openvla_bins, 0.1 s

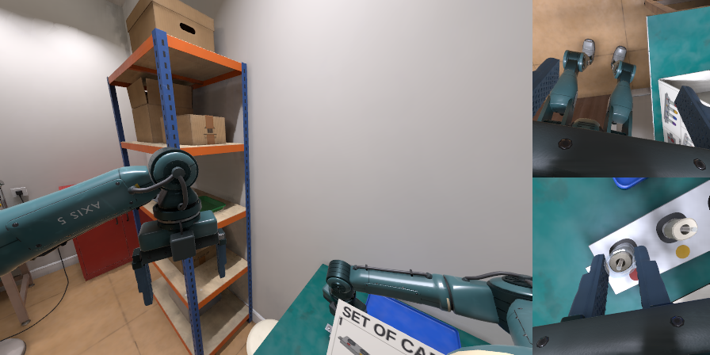R 248 441 550, 26 88 40, 56 20 -80, 26. L -142 188 322, 0 97 24, 88 -11 46, 110. Base. Camera 632, 0 -97 -24

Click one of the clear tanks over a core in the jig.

128 128 128 128 128 128 0 128 128 128 128 128 128 255 128 128 128
